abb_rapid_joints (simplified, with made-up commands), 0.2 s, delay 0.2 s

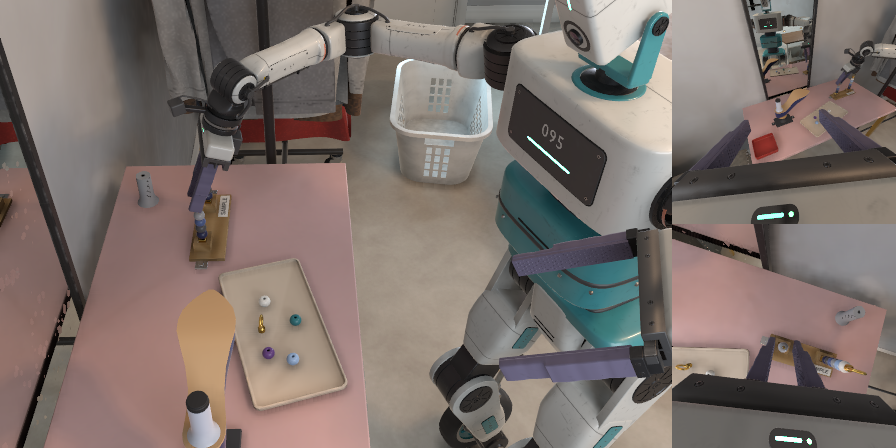R joints 77 59 -75 84 -110 76 38, 593 -412 909, 35 -8 -93, -22 -98 0, 33. L joints 32 69 24 122 -74 86 5, 416 288 1227, 66 -57 -48, -63 -77 5, 128. Torso joints 349. Base. Camera 794 652 1774, -32 -68 -66, -91 41 1
T_ROB_R: MoveAbsJ [76.8,59.2,-75.1,84.5,-109.6,76.2,38.1], v10, fine, tool0;
T_ROB_R: g_MoveTo 33.3;
T_ROB_L: MoveAbsJ [32.0,69.5,23.5,122.5,-74.0,85.7,5.2], v10, fine, tool0;
T_ROB_L: g_MoveTo 128.0;
Set_torso [348.5];
Set_base [0.0,0.0,0.0];

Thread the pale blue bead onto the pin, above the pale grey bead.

T_ROB_R: MoveAbsJ [81.0,57.2,-75.3,91.4,-106.8,80.6,37.4], v300, fine, tool0;
T_ROB_L: MoveAbsJ [32.3,69.7,23.2,122.3,-73.9,85.6,5.2], v10, fine, tool0;
Set_torso [347.7];
